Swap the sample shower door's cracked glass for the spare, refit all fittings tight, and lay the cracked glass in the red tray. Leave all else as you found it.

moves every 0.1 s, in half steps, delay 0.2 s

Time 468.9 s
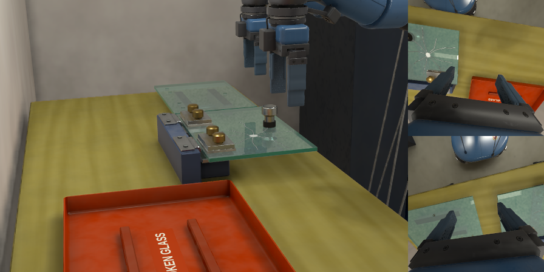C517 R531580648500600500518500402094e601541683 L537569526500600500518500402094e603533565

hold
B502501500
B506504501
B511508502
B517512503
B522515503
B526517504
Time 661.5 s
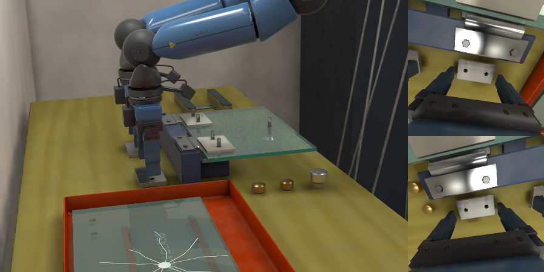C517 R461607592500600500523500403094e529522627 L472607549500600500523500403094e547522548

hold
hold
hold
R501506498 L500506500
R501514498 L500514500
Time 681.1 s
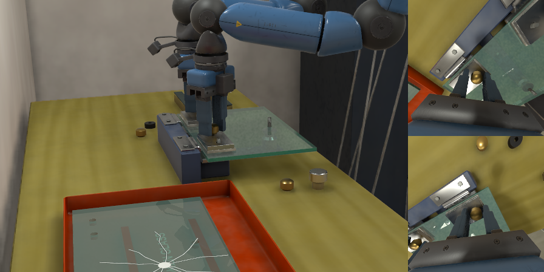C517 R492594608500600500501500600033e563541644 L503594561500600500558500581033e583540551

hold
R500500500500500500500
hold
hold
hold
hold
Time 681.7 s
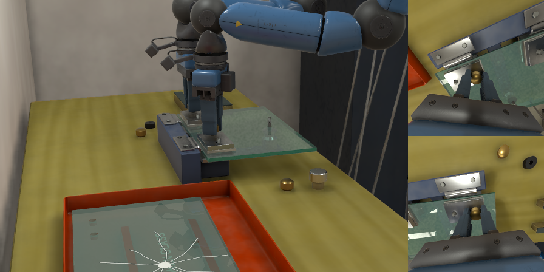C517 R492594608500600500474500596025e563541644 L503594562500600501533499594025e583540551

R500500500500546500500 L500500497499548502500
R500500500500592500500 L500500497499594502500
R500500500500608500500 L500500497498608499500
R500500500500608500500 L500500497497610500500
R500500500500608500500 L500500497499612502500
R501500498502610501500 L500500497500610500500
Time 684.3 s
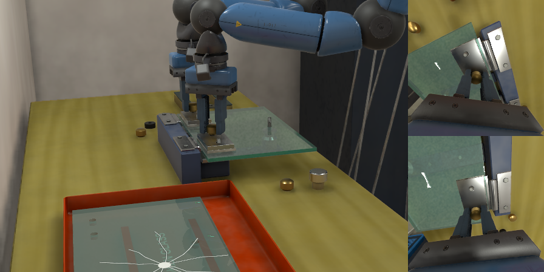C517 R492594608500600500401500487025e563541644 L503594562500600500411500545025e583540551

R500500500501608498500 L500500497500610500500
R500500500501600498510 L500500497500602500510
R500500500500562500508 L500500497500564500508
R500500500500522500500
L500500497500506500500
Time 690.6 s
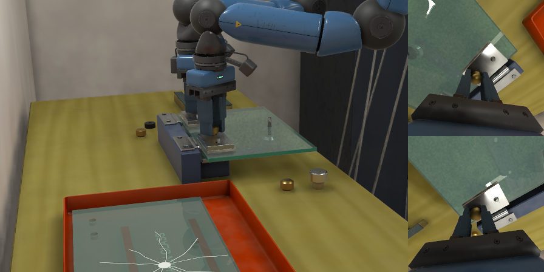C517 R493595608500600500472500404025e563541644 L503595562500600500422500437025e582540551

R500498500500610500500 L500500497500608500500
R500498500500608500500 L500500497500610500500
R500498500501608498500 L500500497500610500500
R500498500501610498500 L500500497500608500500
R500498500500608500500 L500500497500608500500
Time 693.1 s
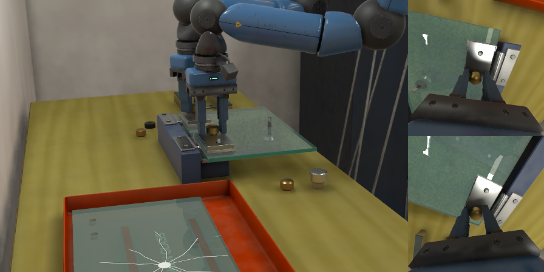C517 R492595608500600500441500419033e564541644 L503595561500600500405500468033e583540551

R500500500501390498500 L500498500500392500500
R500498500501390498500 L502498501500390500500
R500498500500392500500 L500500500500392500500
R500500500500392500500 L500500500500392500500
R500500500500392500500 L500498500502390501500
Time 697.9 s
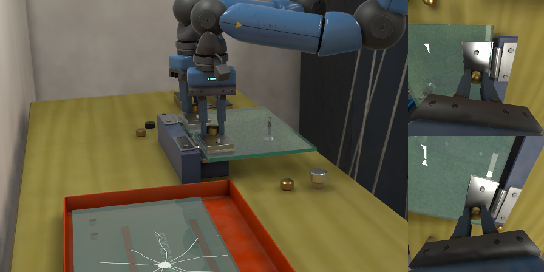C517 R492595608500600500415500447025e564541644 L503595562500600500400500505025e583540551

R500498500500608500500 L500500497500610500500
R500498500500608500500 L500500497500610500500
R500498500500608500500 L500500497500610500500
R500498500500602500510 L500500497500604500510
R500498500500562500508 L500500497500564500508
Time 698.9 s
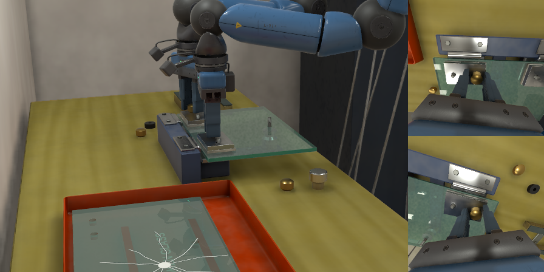C517 R492595608500600500436500577033e563541644 L503595561500600500492500600033e583540551

R500500500500454500500 L500498500500454500500
R500500500500412500500 L500500500500414500500
R500500500500396500500 L502500501500396500500
R500500500500392500500 L502500501500392500500
R502500501501392498500 L500500500500392500500
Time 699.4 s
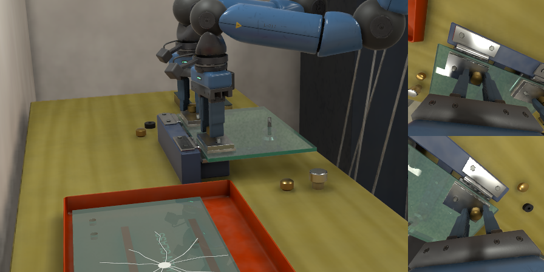C517 R492595608500600500405500531033e563541644 L503595561500600500440500580033e583540551

R502498501501392498500 L500500500500392500500
R500498500500392500500 L500498500500392500500
R500500500498392499500 L500498500500392500500
R501500498498392499500 L500500500500390500500
R500498500500392500500 L500500500500390500500
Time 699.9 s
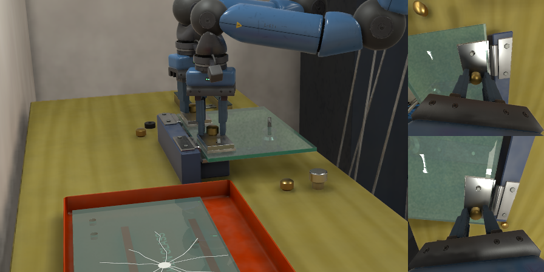C517 R492595608500600500419500442033e563541644 L503595561500600500400500499033e583540551

R500498500500392500500 L500498500501392498500
R500500500500390500500 L500498500501392498500
R500500500500392500500 L500500500500392500500
R500500500500392500500 L502500501500392500500
R500500500500392500500 L502500501500392500500
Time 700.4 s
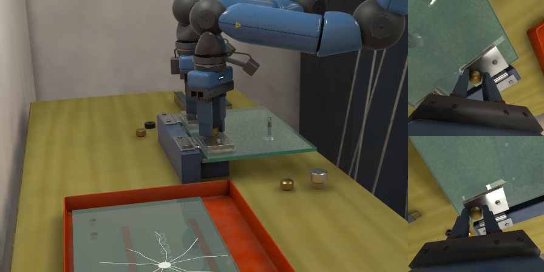C517 R492595608500600500510500401033e563541644 L503595561500600500451500413033e582540551

R500500500500392500500 L500500500500392500500
R500498500500392500500 L500500500500392500500
R500498500500392500500 L500498500500392500500
R500500500500390500500 L500498500500392500500
R502500501500392500500 L500500500500392500500
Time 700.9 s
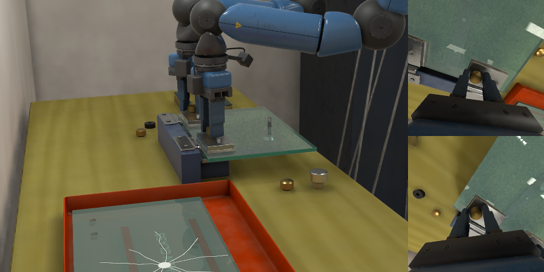C517 R492595608500600500591500458033e563541644 L503595561500600500551500414033e583540551

R502500501500392500500 L500500500500392500500
R501500498500392500500 L500498500500392500500
R501500498500392500500 L500498500500392500500
R500498500500392500500 L500500500500390500500
R500498500500392500500 L503500500500392500500
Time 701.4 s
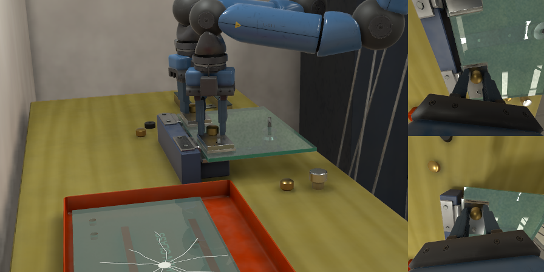C517 R492595608500600500581500558033e563541644 L503595561500600500600500501033e582540551

R500500500500392500500 L503500500500392500500
R500500500500392500500 L500500500500392500500
R500498500500400500480 L500500500500400500480
R500498500500438500500 L500498500499438502500
R500500500500478500500
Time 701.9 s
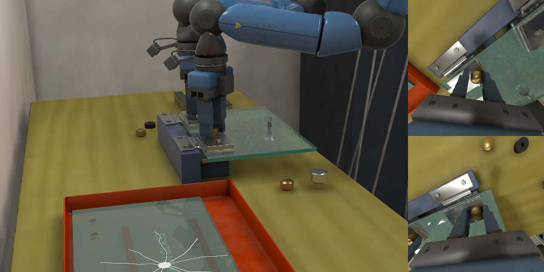C517 R492595608500600500492500600033e563541644 L503595561500600500550500587033e582540551

L500500500500496500500
L498500499500500500500
hold
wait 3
R500500500500546500500 L498500499500548500500
R500500500500594500500 L500500497500594500500
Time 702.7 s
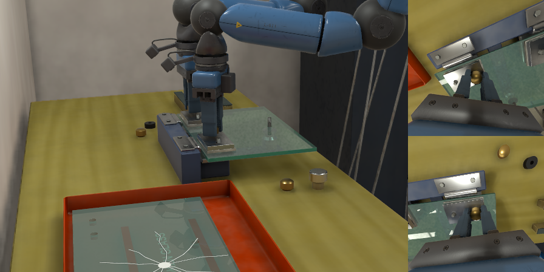C517 R492595608500600500473500596025e563541644 L504595562500600500533500594025e583540551

R501500498500608500500 L500500497500608500500
R501500498500608500500 L498500499500610500500
R501500498500608500500 L498500499500610500500
R501500498500608500500 L498500499500610500500
R501500498500608500500 L498500499500610500500
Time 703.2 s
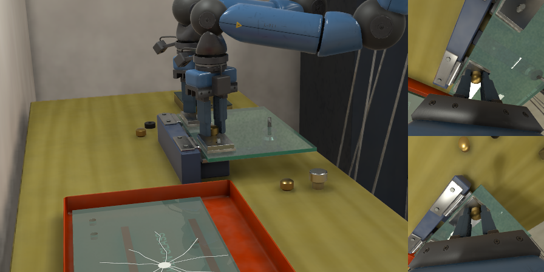C517 R492595608500600500548500588025e563541644 L504595561500600500589500545025e583540551

R501500498500608500500 L498500499500610500500
R501500498500608500500 L500500497500610500500
R501500498500608500500 L500500497500608500500
R500500497502608501500 L500500497500608500500
R498500499502610501500 L500500497500608500500
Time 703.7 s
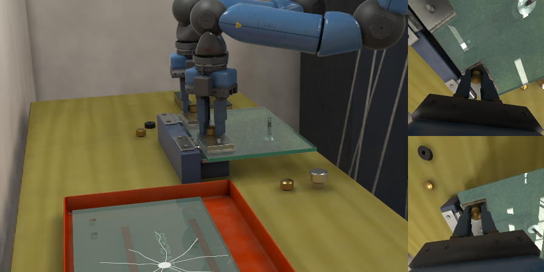C517 R492595608501600500600499503025e563541644 L503595561500600500583500445025e583540551

R498500499500608500500 L500500497500608500500
R498500499500608500500 L500500497500608500500
R498500499502608501500 L500500497500608500500
R498500499502608501500 L500500497500608500500
R498500499502610501500 L500500497500610500500
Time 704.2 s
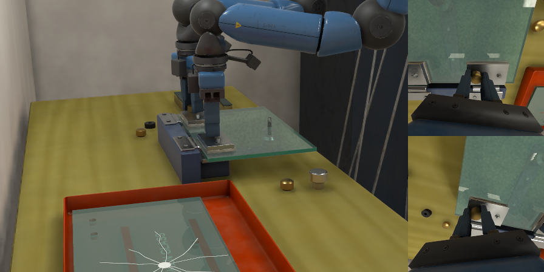C517 R493595608501600500552500415025e563541644 L503595562500600500494500400025e582540551

R498500499502610501500 L500500497500610500500
R500500500500610500500 L500500497500610500500
R500500500500610500500 L500500497500610500500
R501500498500612500500 L500500497499612502500
R501500498500604500500 L500500497499606502500
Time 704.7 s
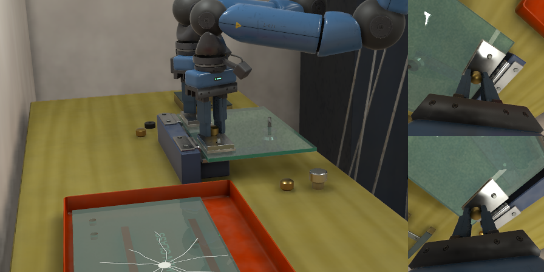C517 R492595608500600500454500411025e563541644 L504595562500600500411501454025e582540551

R500500500500564500500 L500500500500566500500
R500500500500524500500 L500500500
hold
hold
R500500500500502500515 L500500500500504500515
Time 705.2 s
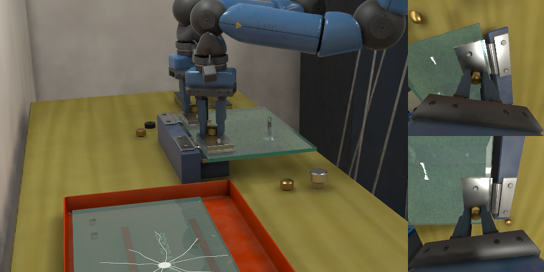C517 R493595608500600500408500462025e563541644 L503595561500600500402500521025e583540551

hold
hold
R500500500500502500500
hold
hold
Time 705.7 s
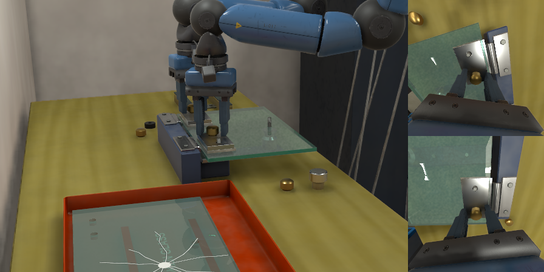C517 R492595608500600500407500463040e563541644 L503595561500600500403500523040e583540551

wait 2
R500492500500496500500 L500488500500492500500
R500486500500492500500 L500478500500482500500
R500480500500486500500 L503474500500476500500
R500476500500482500500 L505472497500470500500
R496476502500480500500 L510476490500466500500
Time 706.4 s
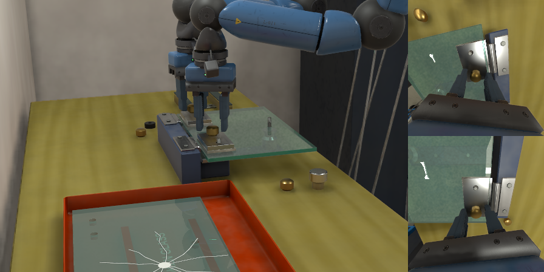C517 R492593608500600500409500459040e563541644 L503592561500600500401500514040e582540551

R490480502500476500500 L518482484500466500500
R482484506500476500500 L526490477500466500500
R476486511500476500500 L531494471500466500500
R470492515500476500500 L532498470501466498500
R466496514500476500500 L531500471501466498500
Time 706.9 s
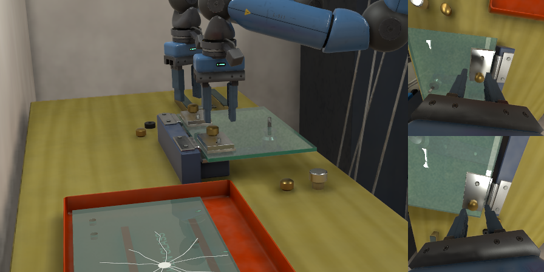C517 R489587609500600500420500440040e561540644 L508587557499600500402499482040e586541550

R465500515500476500500 L531500471500466500500
R465500515502474501500 L531500471500466500500
R465500515502474501500 L533500472498466499500
R463498514500474500500 L531500471498466499500
R465498515500474500500 L532500470500466500500
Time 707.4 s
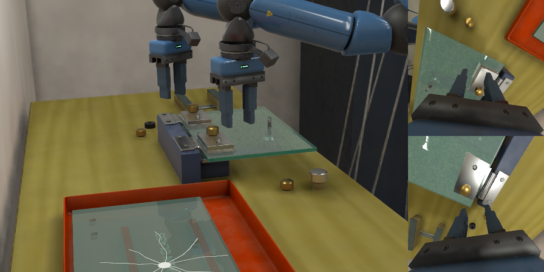C517 R480587613500600500437500423040e554538642 L517587549500600501413500450040e595542548

R465500515500476500500 L532500470500464500500
R466500514500476500500 L531500471500464500500
R466500514500474500500 L533500472500466500500
R469502513500474500500 L533500472498466499500
R472504513500474500500 L530502473498466499500
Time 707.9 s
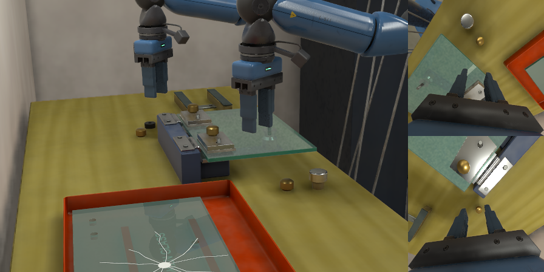C517 R470587617501600500458500409040e546535642 L526587540500600501435500424040e603543548

R473508511499474502500 L529504474500466500500
R477512510499476502500 L526508475500466500500
R480516509502476501500 L522512479500466500500
R484520507502474501500 L518516484500466500500
R486524504500474500500 L516522487500466500500
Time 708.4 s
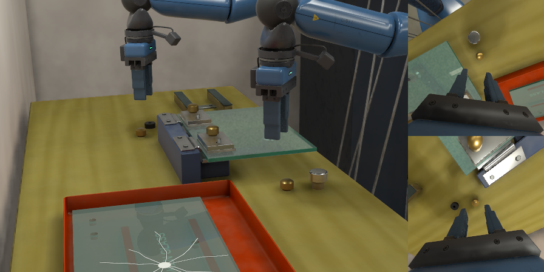C517 R462589620500600500481500402040e540532642 L534588533500600500464500407040e611542549

R489526504500476500500 L513526487500464500500
R495530503500476500500 L509530492498464499500
R499534502500474500500 L507534495498466499500
R498536499499474502500 L504538498500466500500
R498534499499476502500 L501540498500466500500
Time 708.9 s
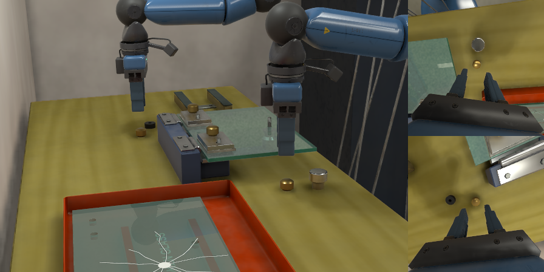C517 R459597621501600500506500400040e536531641 L537596530500600500497500400040e614542550

R500526500500482500500 L500534500500472500500
R500516500500488500500 L500524500499480502500
L500512500499490502500
hold
R502500501
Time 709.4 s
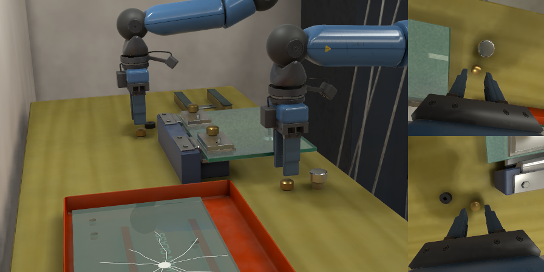C517 R459604621500600500524500403040e535530641 L538605530500600500523500403040e615542551

hold
hold
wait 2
R503508500 L502508501
R504516501 L503518500
R503524503 L503526500
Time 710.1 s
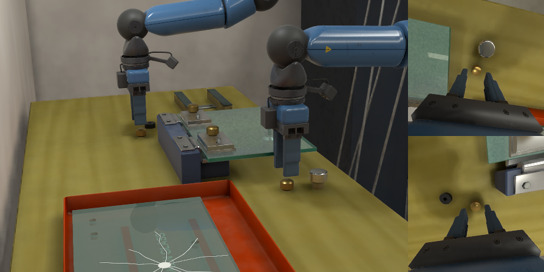C517 R459605621500600500523500403040e535530641 L537605530500600500523500403040e615542551

R502530501 L502530501
R500526500 L500526500
R500520500500500500473 L500520500500500500473
R500510500 L500510500
R500502500 L500502500
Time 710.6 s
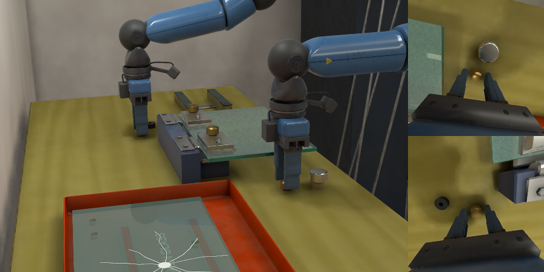C517 R460611622500600500523500403040e534529641 L538611530500600500523500403040e615542550

hold
hold
hold
hold
hold
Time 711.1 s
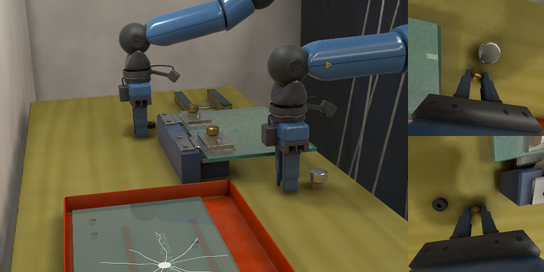C517 R460613622500600500523500403025e533529641 L538613530500600500523500403025e614542550

hold
R500488500500492500500 L500492500500496500500
R500474500500482500500 L500484500500490500500
R502462501500472500500 L502472501500484500500
R502454501500466500500 L502460501500480500500
R502450501500466500500 L500454500500476500500
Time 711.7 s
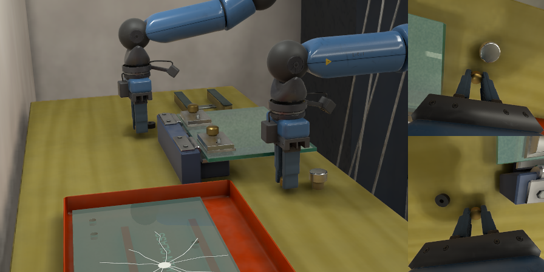C517 R459609622500600500533500405025e534529641 L538611530500600500528500404025e614542550

R501450498500464500500 L500452500500474500500
R503454497500464500500 L500454500500474500500
R507458495500464500500 L499456502501474498500
R511462493501464498500 L492460504500474500500
R513468490501466498500 L489464507500474500500
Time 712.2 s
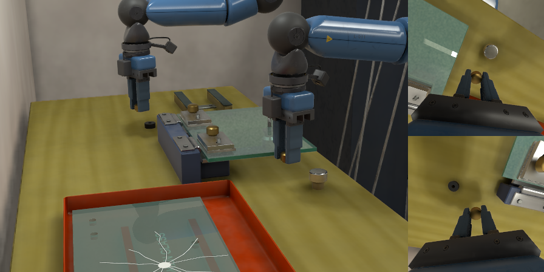C517 R460596621500600500563500422025e537531642 L538598530500600500550500414025e615542551

R516472487500466500500 L485470509500474500500
R521476484500464500500 L481474511502474501500
R525482482500464500500 L479478514502476501500
R529488480500464500500 L475482515500476500500
R534492476500464500500 L472486519500474500500
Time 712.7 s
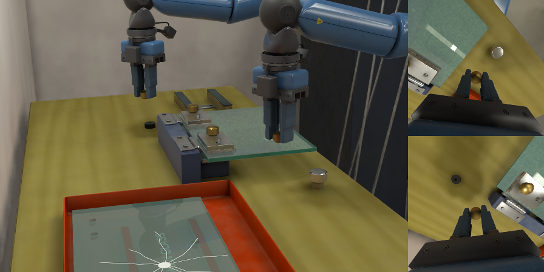C517 R465588618500600500586500448025e541533641 L534589532500600500570500429025e612542549

R537496473500466500500 L468490520500474500500
R538498472500466500500 L464494522500474500500
R540498470498464499500 L463498524500474500500
R540498470498464499500 L460498524502474501500
R540500470500464500500 L460498524502476501500
